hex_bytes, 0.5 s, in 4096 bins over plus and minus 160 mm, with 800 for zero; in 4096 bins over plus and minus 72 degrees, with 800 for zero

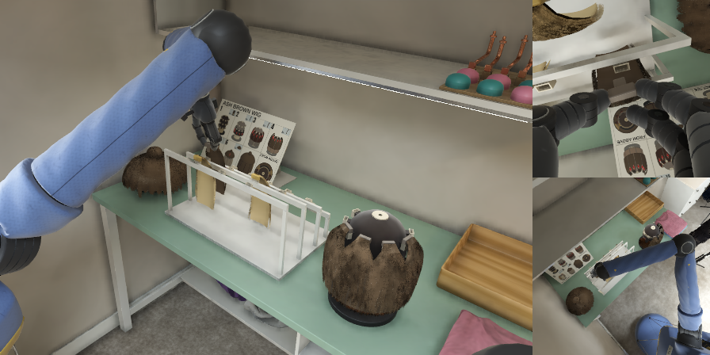R -163 572 1306, 14 96 24, -56 -13 82, 20, tips 0 -23 176, 15 23 178, -15 16 176. Base. Camera 850, 2 47 88, 100 -5 0

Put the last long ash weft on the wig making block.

50B4C53CF82A81B672F77800800800800800800800800800800800800
